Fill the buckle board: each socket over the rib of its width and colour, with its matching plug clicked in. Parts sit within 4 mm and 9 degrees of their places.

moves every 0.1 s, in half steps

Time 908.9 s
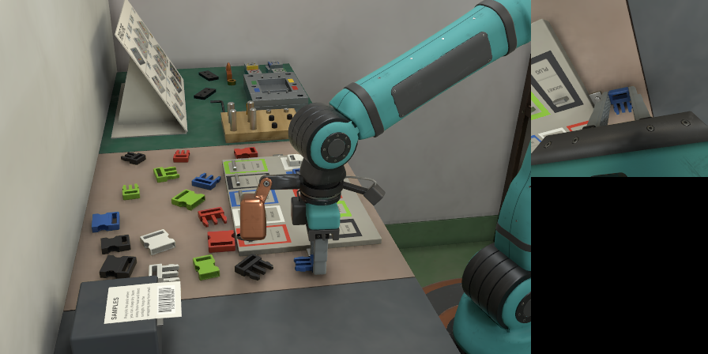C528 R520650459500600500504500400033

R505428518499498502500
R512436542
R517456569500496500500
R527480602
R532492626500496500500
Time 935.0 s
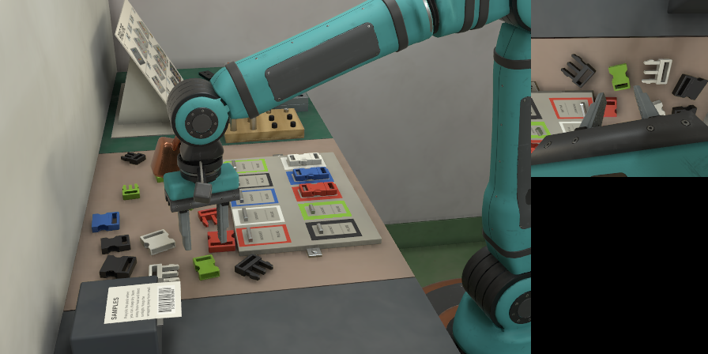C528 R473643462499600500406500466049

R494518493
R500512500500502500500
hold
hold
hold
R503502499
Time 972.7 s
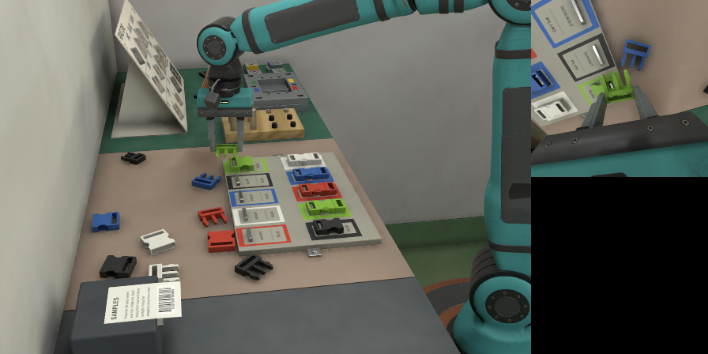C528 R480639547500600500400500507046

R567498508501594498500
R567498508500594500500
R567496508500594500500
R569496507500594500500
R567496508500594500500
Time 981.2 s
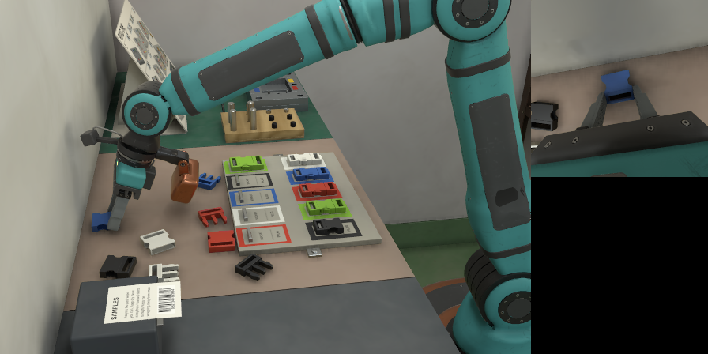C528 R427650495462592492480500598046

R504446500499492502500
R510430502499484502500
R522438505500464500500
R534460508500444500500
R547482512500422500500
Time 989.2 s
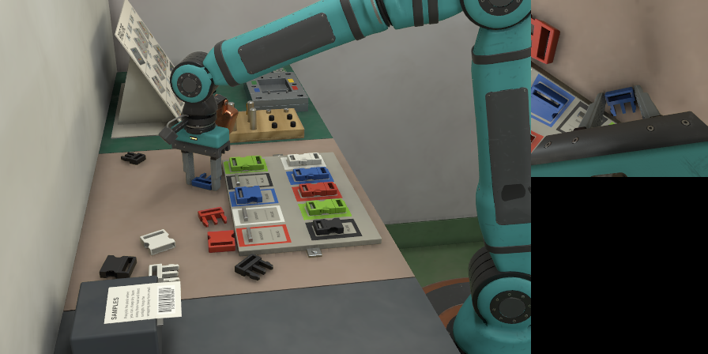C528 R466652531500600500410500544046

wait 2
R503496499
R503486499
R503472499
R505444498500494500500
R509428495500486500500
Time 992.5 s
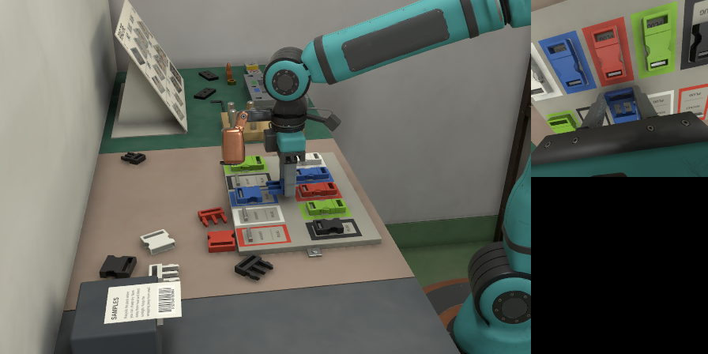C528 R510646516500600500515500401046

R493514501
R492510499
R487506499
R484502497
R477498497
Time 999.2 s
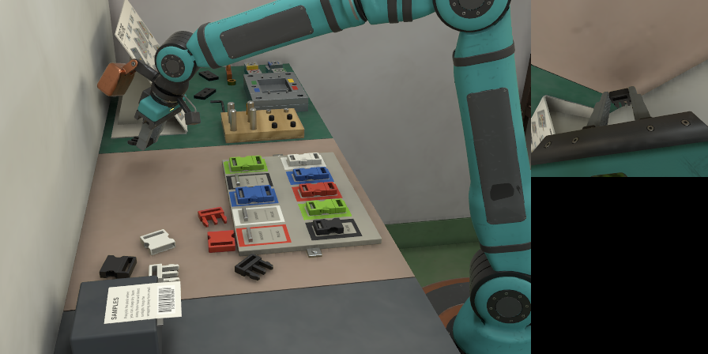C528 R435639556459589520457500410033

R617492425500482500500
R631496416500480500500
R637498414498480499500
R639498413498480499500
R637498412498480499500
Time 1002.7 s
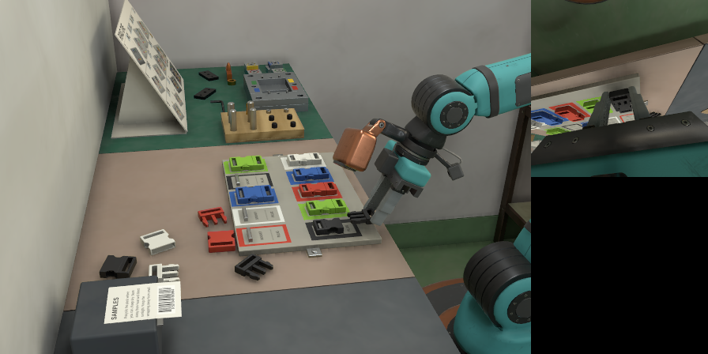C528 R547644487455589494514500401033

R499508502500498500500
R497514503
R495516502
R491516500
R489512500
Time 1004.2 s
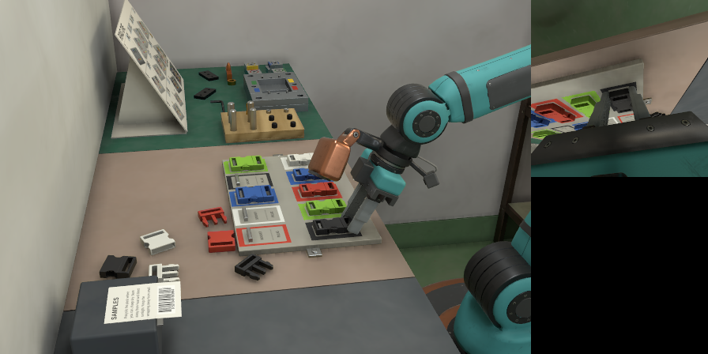C528 R536648486456590494514500401033

R496502500
R504502502
R506502501
hold
hold
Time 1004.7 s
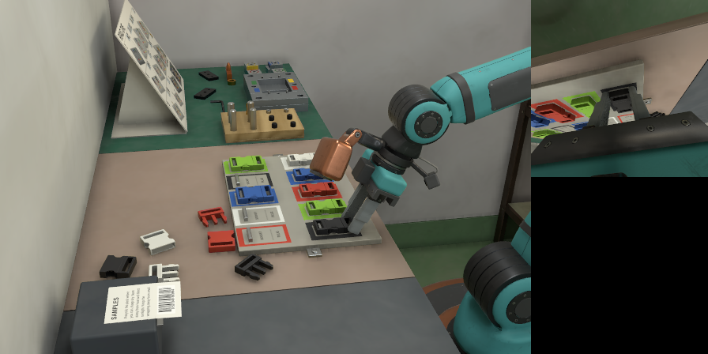C528 R537648486455589493514500401033

hold
R500498500500500500500
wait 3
R502500501500500500511
hold
hold
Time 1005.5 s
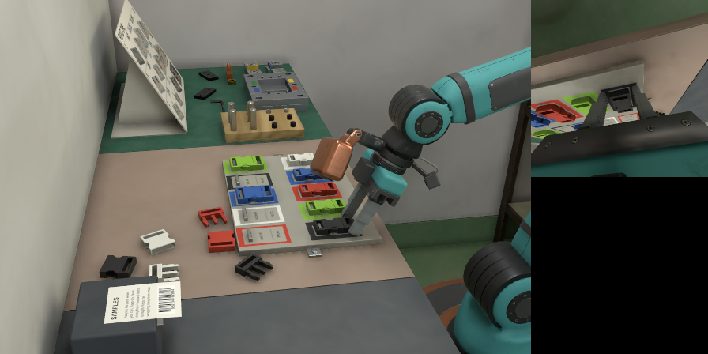C528 R537648486455589493515500401044

R500498500
R500494500
R502484501
R503472499501498498500
R498462499501492498500
R485462495502480496518
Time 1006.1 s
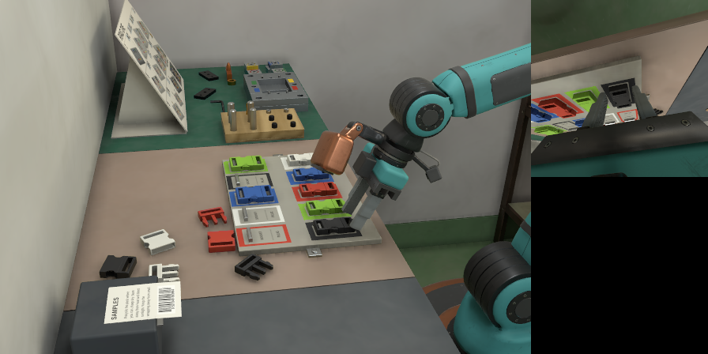C528 R537645486455589493516500401044

R465474491501462492500
R443490486504442486500
R419498479506424485500
R402500474509414484500
R392500472511410485500
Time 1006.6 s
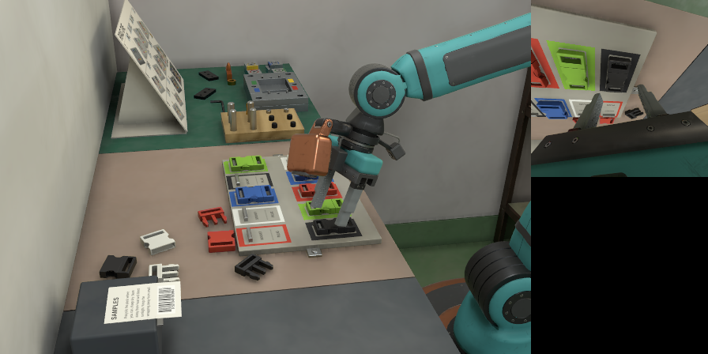C528 R524641482470593480557501418062

R389500470513408486500
R389500470514408489500
R389498470517408490500
R389498470518410493500
R389498468519410496500
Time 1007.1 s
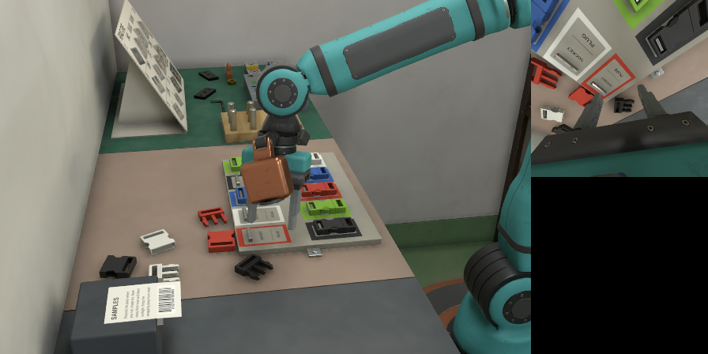C528 R499641475494598479597501475062

R389498468518410499500
R389498470517408501500
R389498470518410504500
R389498470519410506500
R389498468517410510500
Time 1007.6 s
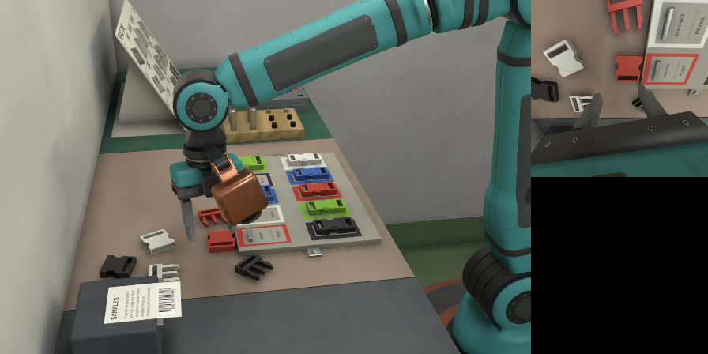C528 R474642468503600493590500544062

R389498470514408513500
R389498470513408515500
R394498473511410516500
R403496472510414517500
R418498477508422517500
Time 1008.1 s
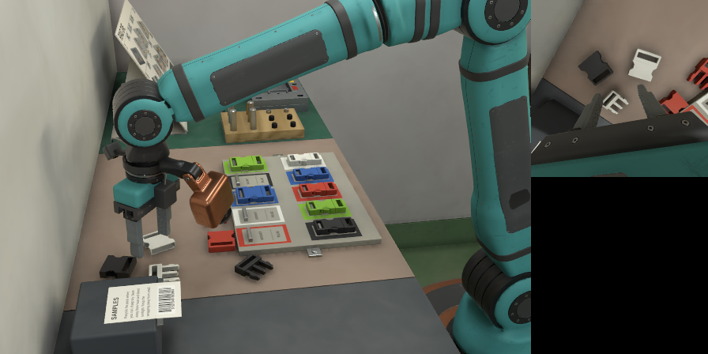C528 R449642461494600502540500592062

R442504483504436515500
R463510490502456510500
R482516496499476506500
R494518499
hold
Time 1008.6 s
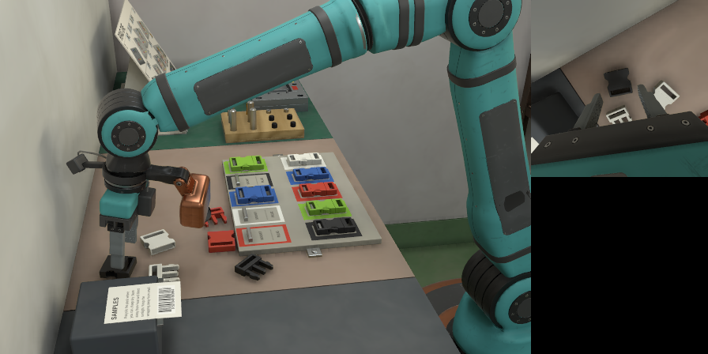C528 R440644459486599501508500600062

R502504501
hold
hold
R502502501
R502508501
R502520501
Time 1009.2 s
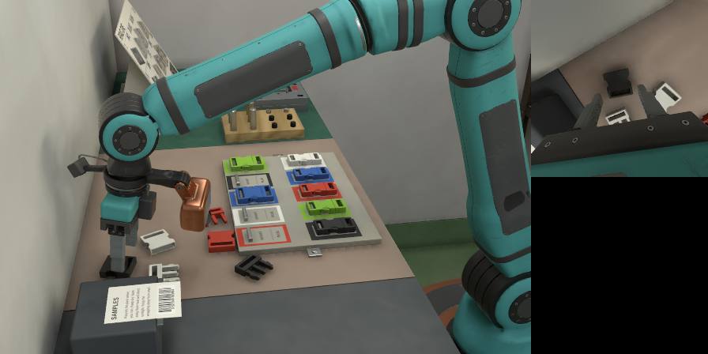C528 R440646459486599501509500600062

R502528501
R502528501
R502522501
hold
R502504501502500501475
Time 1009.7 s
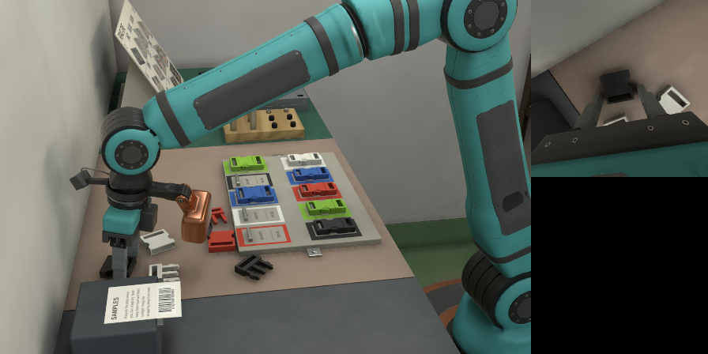C528 R440652459486599501509500600062

hold
hold
hold
R502496501
R502486501
R502470501500502500500
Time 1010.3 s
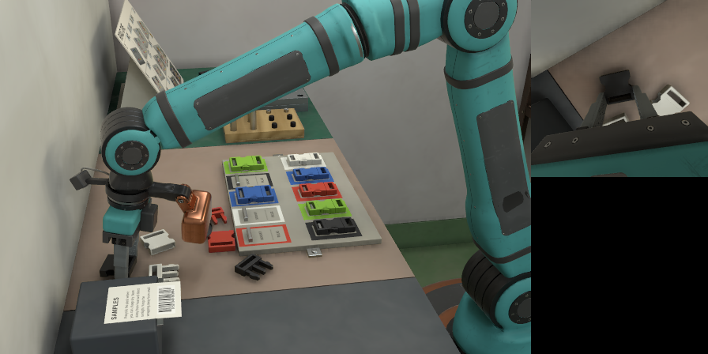C528 R440651459486599502509499600046

R505444504500508500500
R509426510500518500500
R517434525500540500500
R529458543500562500500
R540484562500582500500
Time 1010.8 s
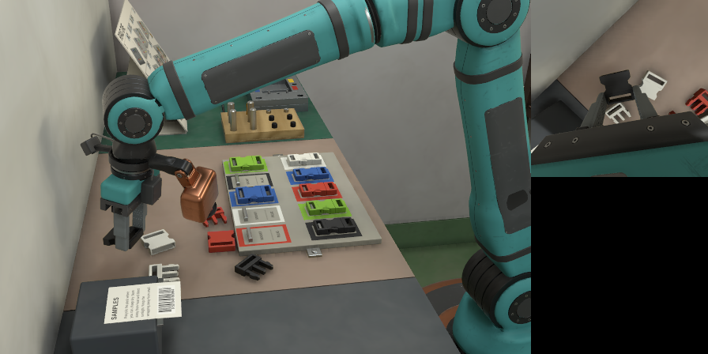C528 R444639464487599505536499593046

R549494577500590500500
R557496584500596500500
R559496590500598500500
R561496590500598500500
R559498590502598501500
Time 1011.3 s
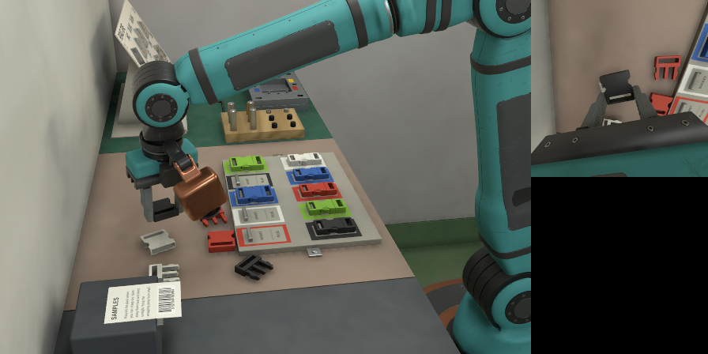C528 R456639483494599512589500545046

R559498590502598501500
R559498590502598501500
R561498590500598500500
R559496590500598500500
R559496590500598500500
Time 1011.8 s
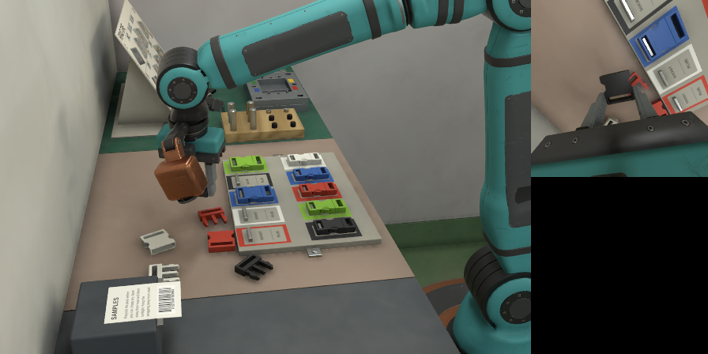C528 R468639503504599513596500470046

R559496590500598500500
R559496590502598501500
R560498588502598501500
R555498583503596499500
R552500576500592500500
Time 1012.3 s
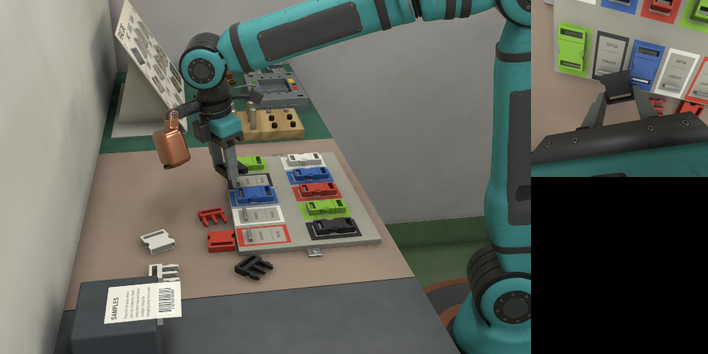C528 R480639523512599507549500413046

R539508559500580500500
R530518542500562500500
R516526523503538499500
R509528510503518499500
R505520504502506501500
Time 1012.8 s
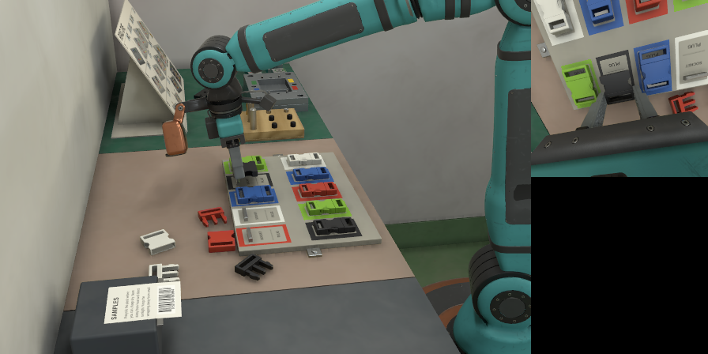C528 R485644530514599503514501401046

hold
hold
hold
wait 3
R503496497
hold
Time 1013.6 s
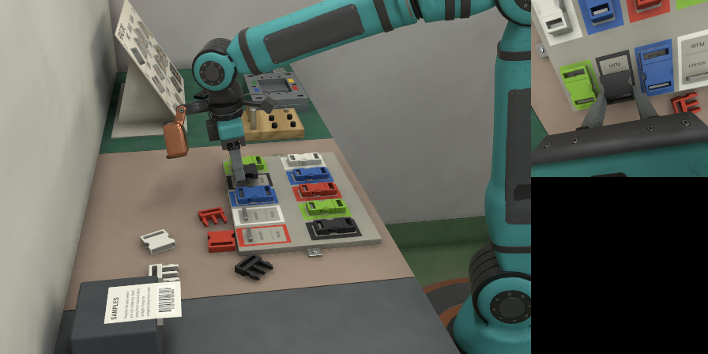C528 R485645531514599502514501401046

hold
hold
R501500498
R501506498498500499500
R501514498
R501520498
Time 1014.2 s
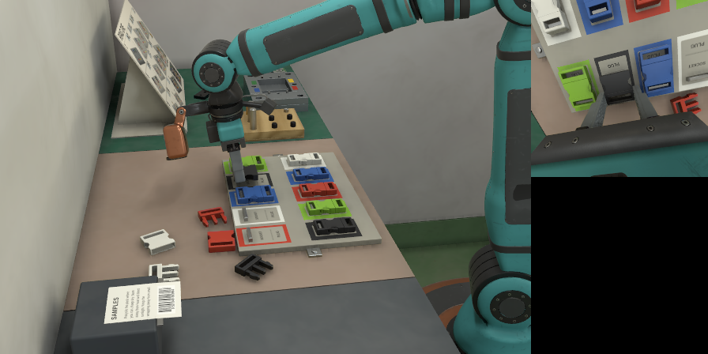C528 R485646530514599502514500401046

R503516499
R503508499
R503502499
hold
hold
hold
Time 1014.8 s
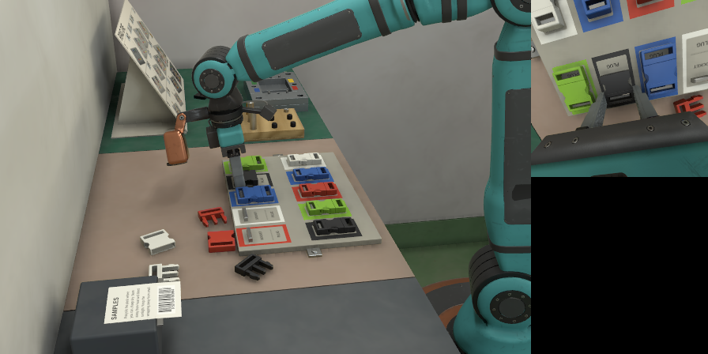C528 R485648530514599502514500401046

R503498499500500500510
hold
hold
hold
R501494498
R501482498
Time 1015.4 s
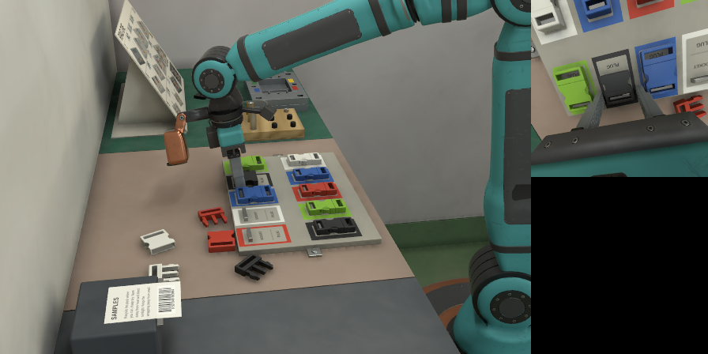C528 R485648530514599502514500401056

R502470496
R504460491499504502500
R505460478501510503505
R507470450500520504500
R510484419500530504500
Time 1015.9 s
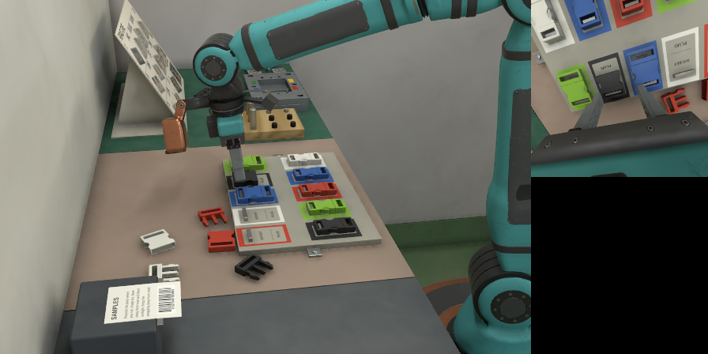C528 R486641525513599501506500400061

R513494381499538506500
R518496355501544507500
R521498339500546509500
R522498332500548509500
R520498332500548509500
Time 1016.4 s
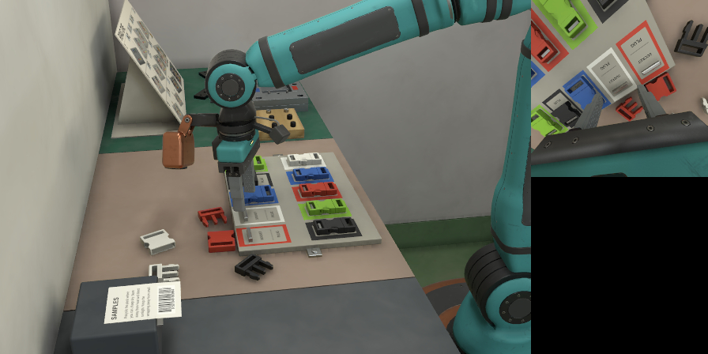C528 R490641493507600499472500404061

R519498333501546507500
R520498342501546507500
R518498357501544507500
R515502388501538507500
R511508422502528505500
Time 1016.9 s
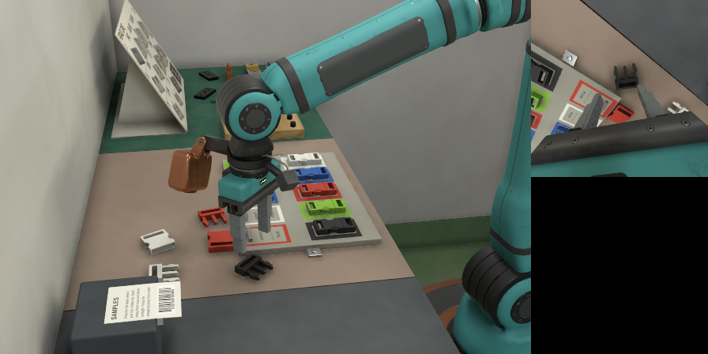C528 R494641462501600500443500418061

R506518457501518503500
R503522479
R502516495
R503506499
R502500501
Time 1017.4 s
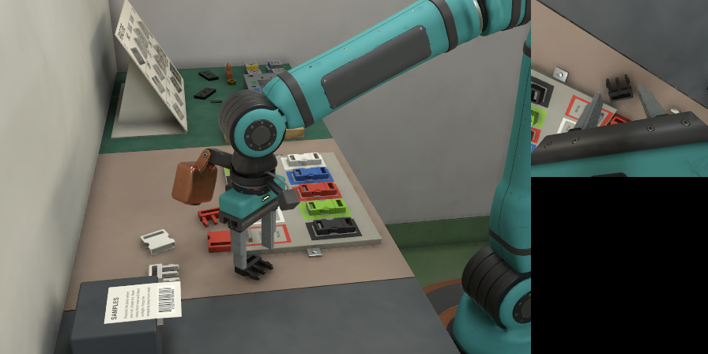C528 R494645458500600500438500421061

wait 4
R501496503
hold
hold
hold
R502504501
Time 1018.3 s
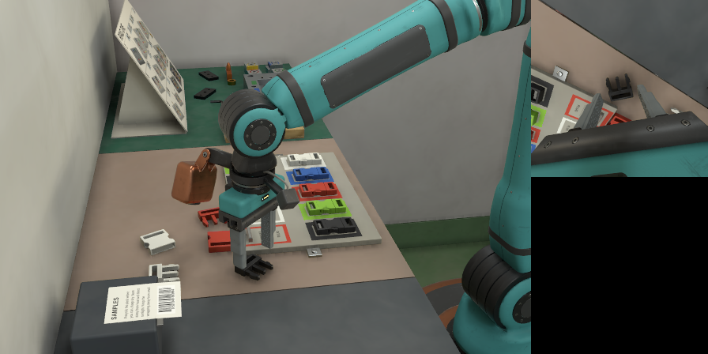C528 R494645458500600500438500421061

R502510501
R502524501
R502532501
R504532502
R504524502
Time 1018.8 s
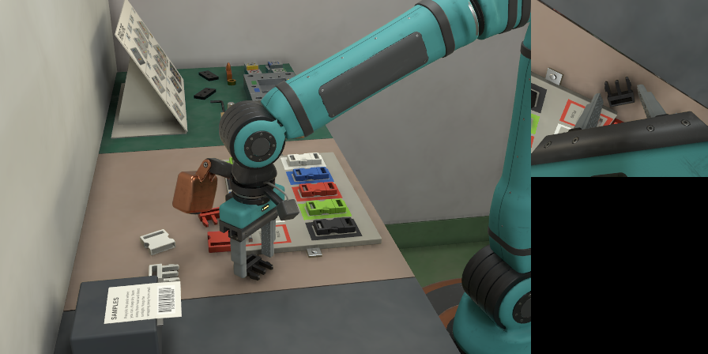C528 R494650458500600500438500421061

R502512501
hold
hold
R502498501500500500480
hold
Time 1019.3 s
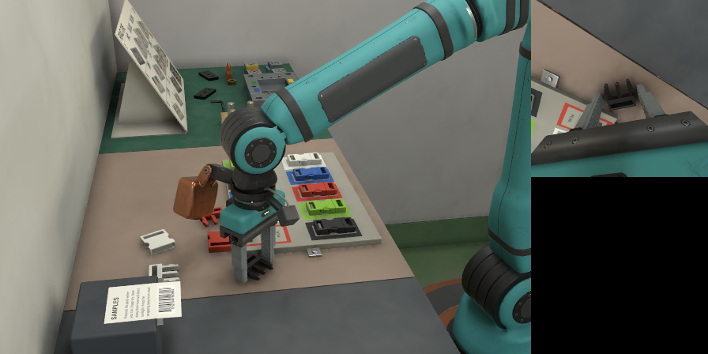C528 R494652458500600500438500421049

hold
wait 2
R501496498
R502496496
R503496493
R504496491
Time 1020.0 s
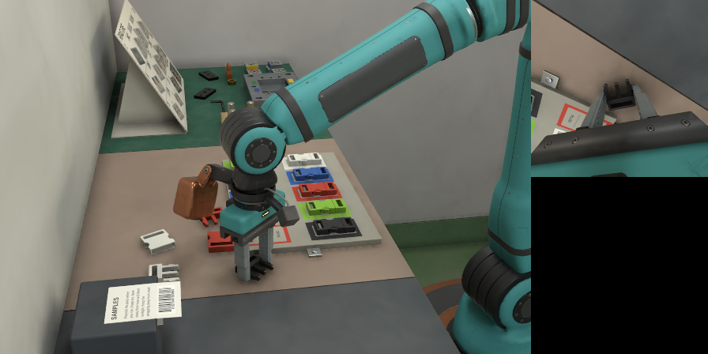C528 R494652457500600500438500421046

R504498491
R502500495500500500510
hold
hold
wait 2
R502490501
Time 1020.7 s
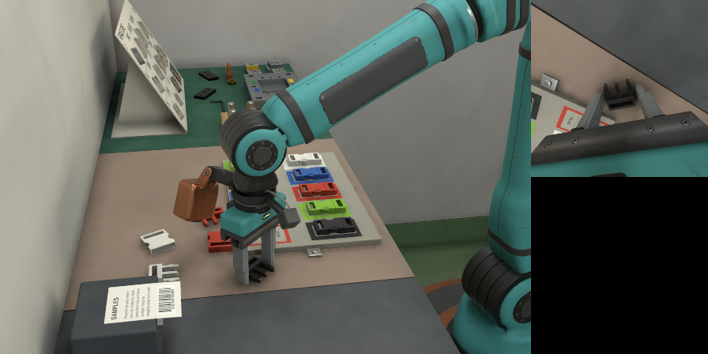C528 R494652456500600500438500421056

R502482501500500500505
R498466504
R493460506
R486466511
R485480515
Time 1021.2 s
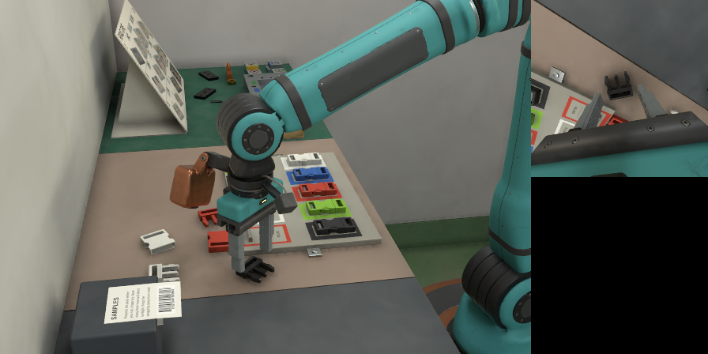C528 R493646457500600500438500421061

R488492512
hold
R499498502
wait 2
R502502501499500502494
R501508503
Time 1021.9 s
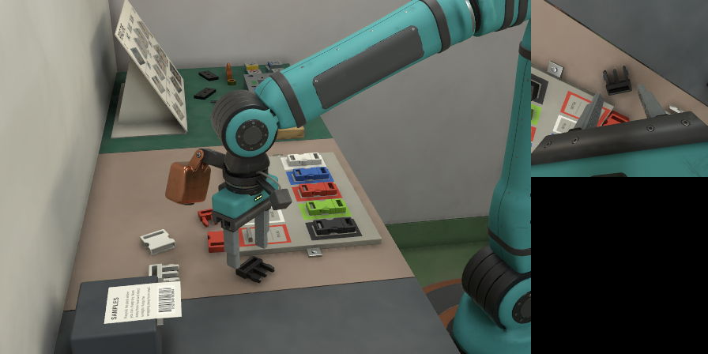C528 R491645458500600500438500421060

R501522503
R498530504
R499532502
R500522500
R502512501
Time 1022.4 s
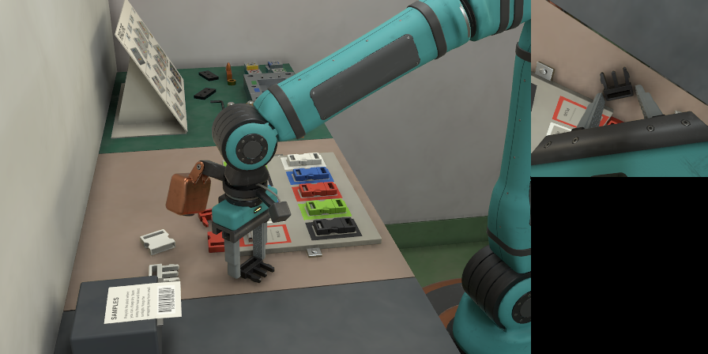C528 R491651459500600500438500421055

R504502502500500500476
hold
hold
hold
hold
R500488500
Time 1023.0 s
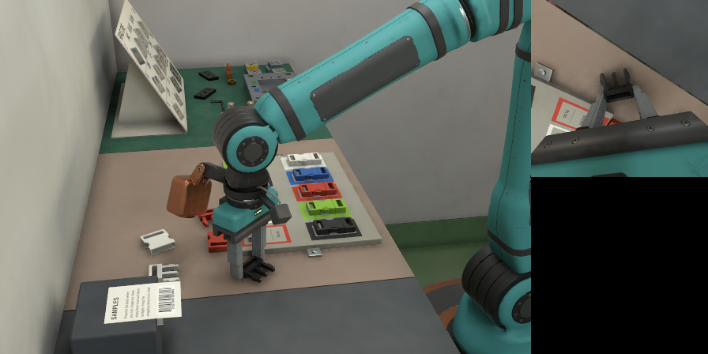C528 R491652459500600500438500421046

R502474501500502500500
R503448503500506500500
R506430511500514500500
R508434527500532500500
R512454547500552500500
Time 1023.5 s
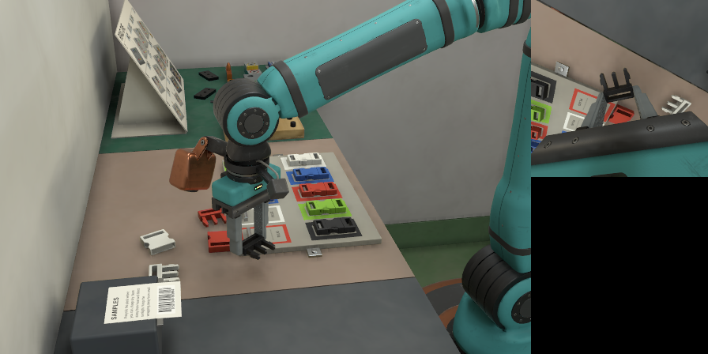C528 R492641462500600500429500430046

R517476571500570500500
R521490590500582500500
R524498603500588500500
R528500609501592498500
R527498611503592499500
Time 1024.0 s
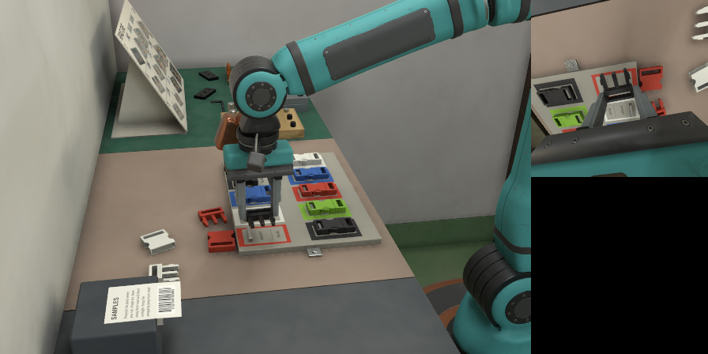C528 R496639482500600499401500487046

R528498613503592499500
R528498613503592499500
R528500613501592498500
R527500612501592498500
R527500612501592498500
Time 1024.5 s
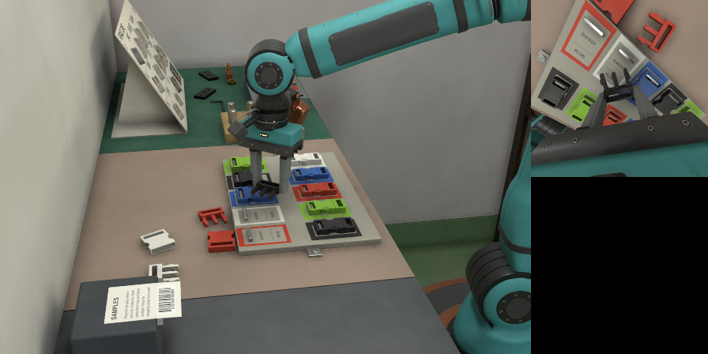C528 R502639507500600499417501555046

R527498612503592499500
R527498611503592499500
R525500601503588499500
R522504589503582499500
R517516565502566501500
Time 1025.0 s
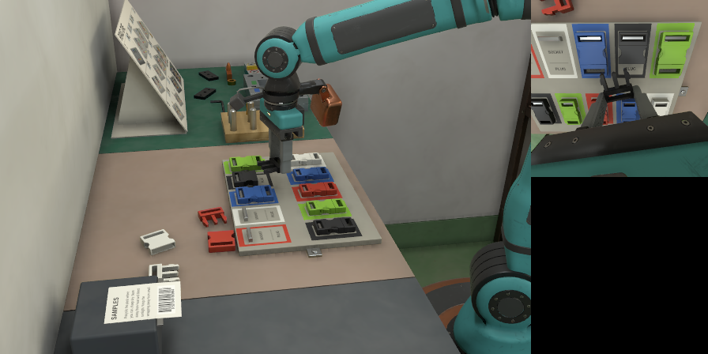C528 R507640530500600499470500595046

R511526544500548500500
R505530522500528500500
R502526510
hold
R503504499
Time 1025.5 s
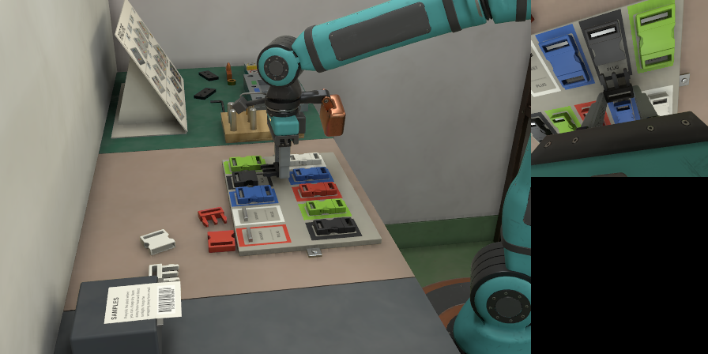C528 R507645534500600500486500599046

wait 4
R503498499
hold
hold
R502502496
R502506496
R501512498
R500514500
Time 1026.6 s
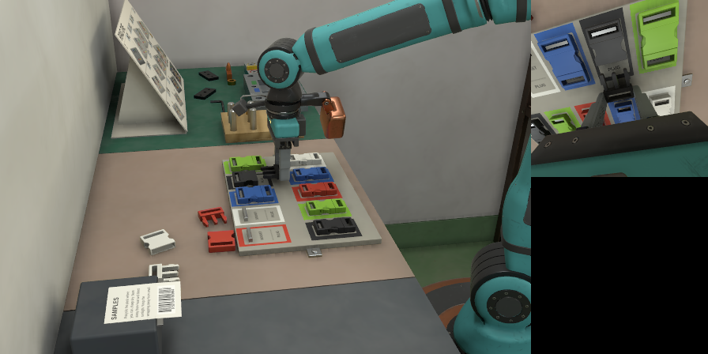C528 R507647533500600500486500599046

R496514498
R493510497502500501500
R488506497
R484502497
R477500497
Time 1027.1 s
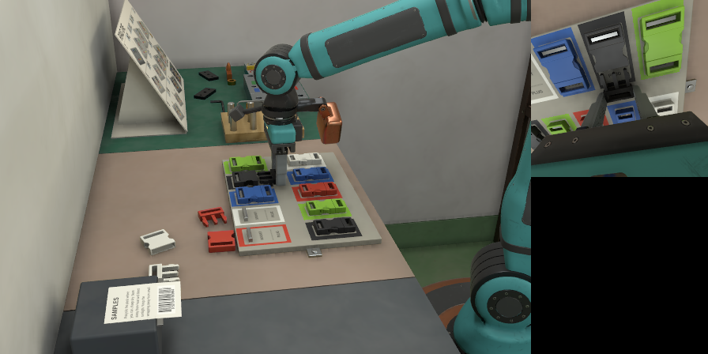C528 R505649533500600500486500599046

R471500496
R469498495
R469498495
R471498496
R476498496
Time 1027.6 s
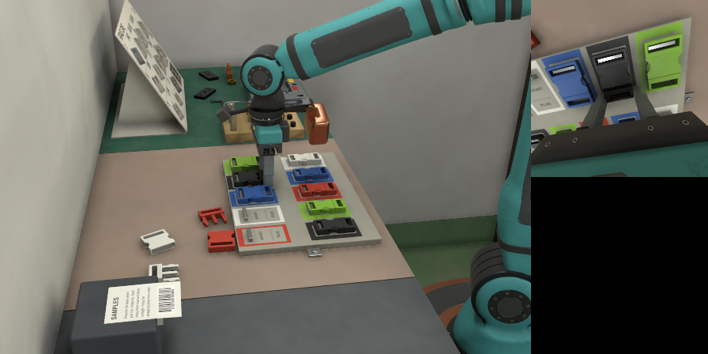C528 R499649532500600500486500599046

R484498497
hold
R498500499
R506500501
R509500500
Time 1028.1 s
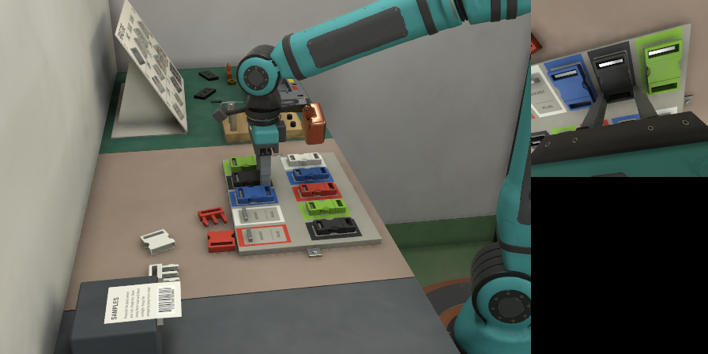C528 R498649532500600500486500599046

R509498500
hold
hold
hold
R503498499
hold
hold
hold
R503498499
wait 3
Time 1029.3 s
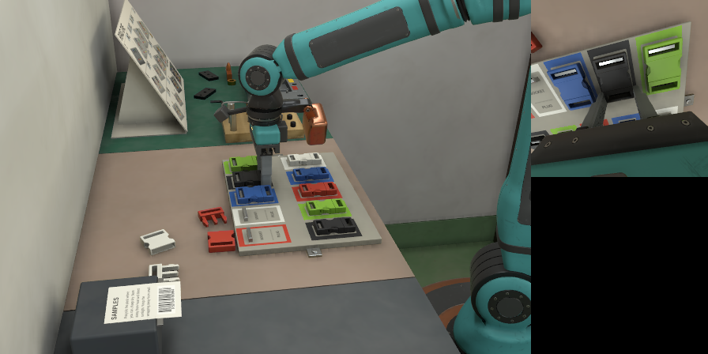C528 R498649532499600500486500599046

R503498499500500500511
hold
hold
hold
R502494501
R503482499
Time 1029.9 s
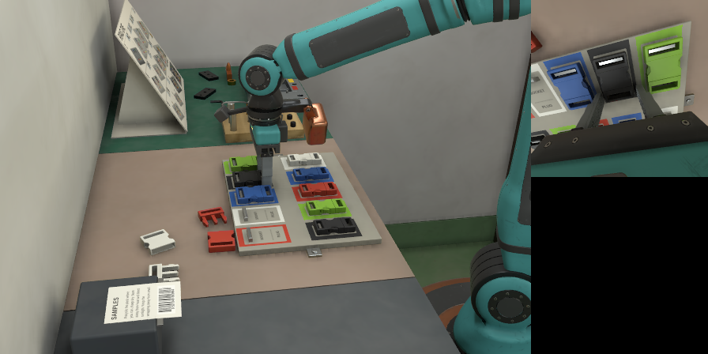C528 R498649532499600500486500599057

R503470499500498500500
R498458495500492500500
R490456487500482500505
R474468471500460500500
R454484451500436500500
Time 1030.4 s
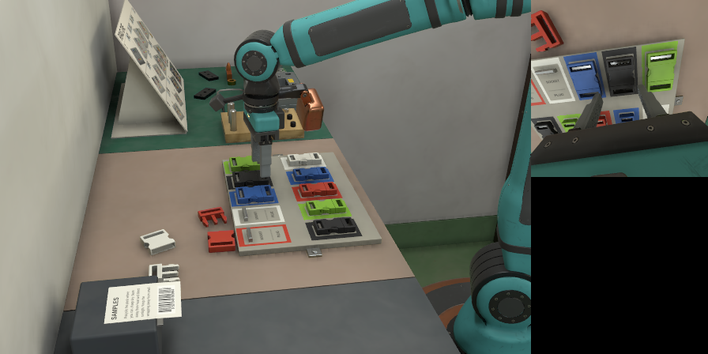C528 R496641529499600500471500596062

R435496430500418500500
R419498416500408500500
R412498406500404500500
R408498402500402500500
R406498401500402500500
